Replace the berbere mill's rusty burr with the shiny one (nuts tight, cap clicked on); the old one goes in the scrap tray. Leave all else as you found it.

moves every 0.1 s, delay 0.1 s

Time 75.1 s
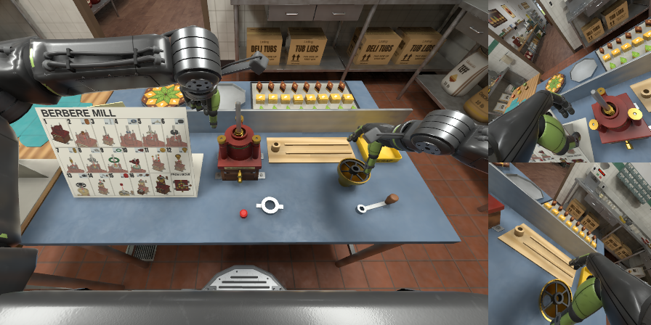C555 R585609336500600500500500600096t515487623i524606624m506606626r490540562l479540557e635552253 L484585345499600499530500405037t515478624i524426625m506425625r490459566l479461559e416537307 E500554

R466464501r500500502 L507523501
R470469500r500500502l500500501 L501507499
R481481499r500500502
R493493499r500500502
hold
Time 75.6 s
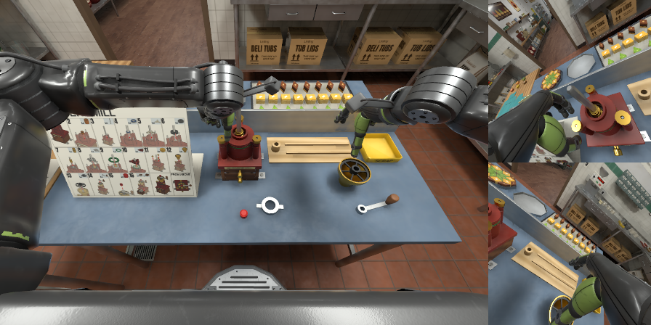C555 R570593337500600500500500600096t515488623i524606624m506606626r490540565l478539560e632549265 L489596346500600500535500406042t515482624i523425625m506425625r490460566l478461559e422542310 E500554

hold
R500499499
hold
R497499499 L497499499
L496499499
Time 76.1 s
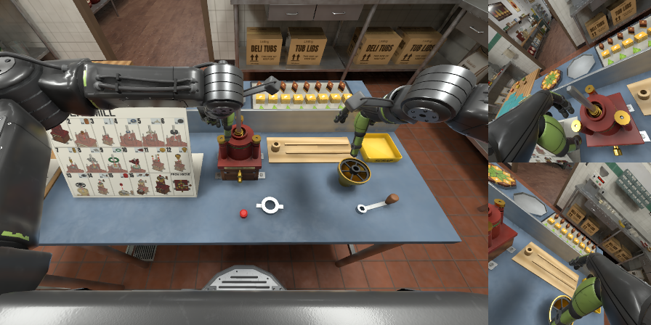C555 R570592337500600500500500600096t515488623i524606624m506606626r490540566l478539560e631549265 L489595346500600500535500406042t515482624i523425625m506425625r490460566l478461559e422542310 E500554

hold
R498498499
hold
hold
R499499499 L496510501t500495500i500505500m500505500
L492520502
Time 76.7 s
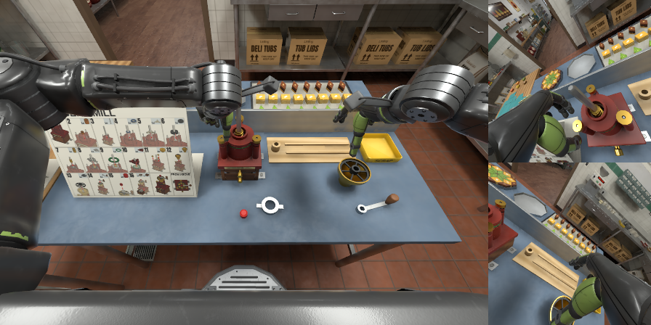C555 R570592337500600500500500600096t515488623i524606624m506606626r490540566l478539560e631549266 L489595346500600500535500406042t515482624i523425625m506425625r490460566l478461559e421542310 E500554

L493521501t500495500i500505500m500505500
L497517500t500496499m500502499
L499509499t502483496i499508498m500508497r500500498l500500498
Lt501495499i500503499m500503499r500500499l501500500
L499499499t501486496i499508498m500508498r500500498l501500498
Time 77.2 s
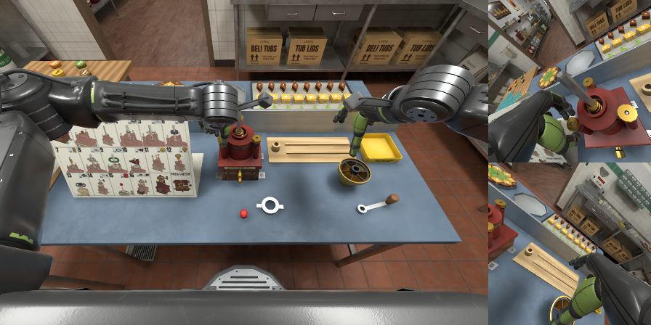C555 R570592337500600500500500600096t515488623i524606624m506606626r490540566l478539560e631549265 L487605347500600500535500406026t515473623i523432625m506432624r490460566l478461559e420548309 E500554

Lt501491498i500506499m500505499r500500497l501499497
L501499500t501492498i500505499
L511499504t500495500i500503500m500503500r500500497
L519499506500500500500t501498500i500501500m500501500r500500497l500500498
L509499495t502499500i500498501l500500498e509498503
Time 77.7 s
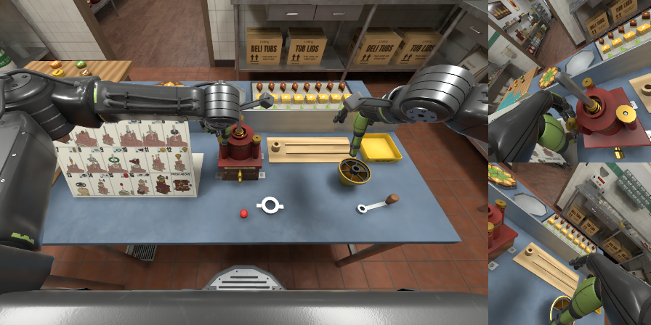C555 R570592337500600500500500600096t515488623i524606624m506606626r490540566l478539560e631549266 L488605348500600500535500406020t514470623i523436624m506434624r490460562l479460555e422548310 E500554

Re500498501 L489499480t500501501i500500501m500503500r500499498e488496496
L472499484t499508502i500495501m500498501r500500506l500501505
L466501496t499507501l500501506
L483500509m500504498
L509499520t500502500m500501499
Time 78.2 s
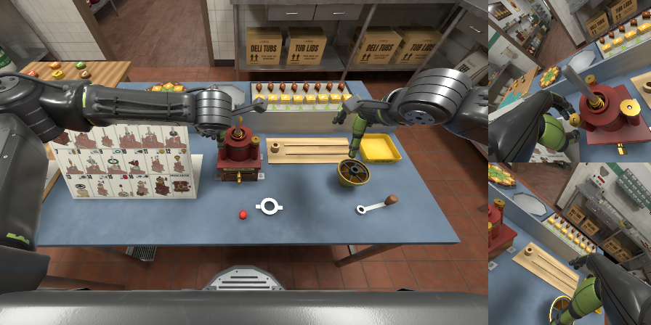C555 R569594337500600500500500600096t515488623i524606624m506606626r490540566l478539560e631550265 L482606345500600500535500406028t515473624i524430626m506431626r491460564l479461558e415548307 E500554

L527499514i500501500
L532499500e529499510
Re500501501 L514499486t507494500e510498503
L488499476t502498500e488500496
L470499483e473500490
